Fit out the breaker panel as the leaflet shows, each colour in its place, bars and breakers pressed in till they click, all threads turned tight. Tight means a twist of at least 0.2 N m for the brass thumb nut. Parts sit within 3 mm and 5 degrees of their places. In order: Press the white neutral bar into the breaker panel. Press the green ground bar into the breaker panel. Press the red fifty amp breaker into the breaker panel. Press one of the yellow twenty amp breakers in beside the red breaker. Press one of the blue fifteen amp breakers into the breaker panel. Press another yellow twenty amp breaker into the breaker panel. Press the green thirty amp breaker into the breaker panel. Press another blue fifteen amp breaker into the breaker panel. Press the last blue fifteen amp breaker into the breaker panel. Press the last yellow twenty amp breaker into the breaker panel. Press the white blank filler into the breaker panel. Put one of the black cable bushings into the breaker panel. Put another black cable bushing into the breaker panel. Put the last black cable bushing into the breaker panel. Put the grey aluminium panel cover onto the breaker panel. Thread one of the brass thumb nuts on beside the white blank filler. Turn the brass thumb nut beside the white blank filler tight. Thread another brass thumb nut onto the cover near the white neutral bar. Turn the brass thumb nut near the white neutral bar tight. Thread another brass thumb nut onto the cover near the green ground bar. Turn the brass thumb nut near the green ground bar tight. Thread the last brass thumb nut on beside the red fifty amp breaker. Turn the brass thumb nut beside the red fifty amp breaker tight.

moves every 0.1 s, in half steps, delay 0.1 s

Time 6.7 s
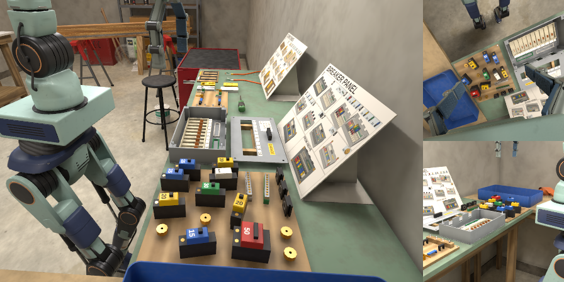C531 R482533394501600500519500598138e400450423

hold
B505499500
B516496500
B526493500
B527493500
B516496500
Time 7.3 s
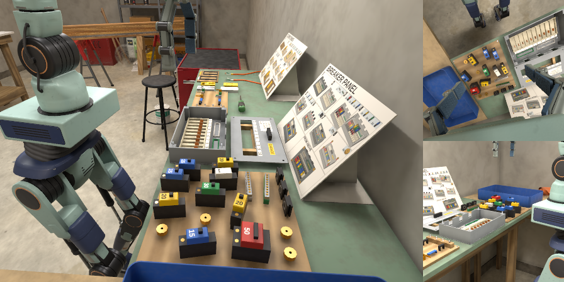C531 R491534390501600500519500598138e408450419

hold
hold
hold
hold
hold
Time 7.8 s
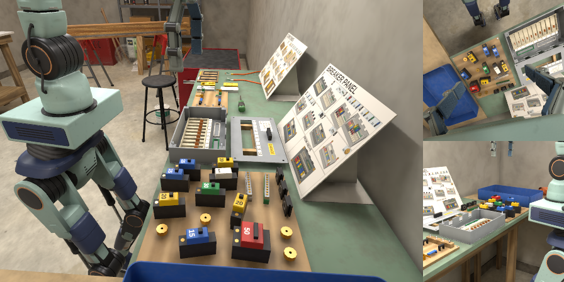C531 R491533390501600500519500598138e409450419

hold
hold
R500502500e502492499
R500502500e504482499
Re506472498
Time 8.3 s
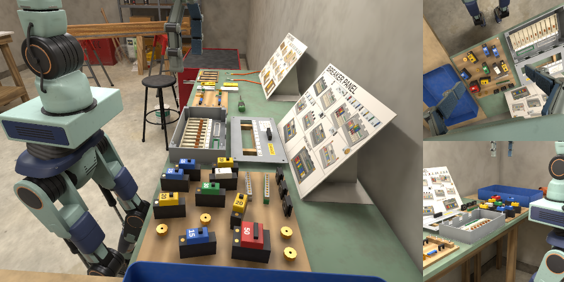C531 R491534390500600500519500598138e410448419

Re506468498
Re506470498
R500500500e504476499
R500498500e503484500
hold
